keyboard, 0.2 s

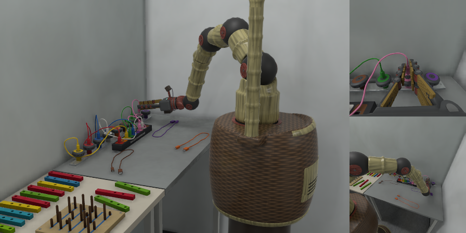R -174 637 2398, -91 17 37, 37 -1 93, 11. Base. Camera 734, 0 28 96, 100 0 0

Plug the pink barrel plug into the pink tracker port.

> a1 f3 s1 x11
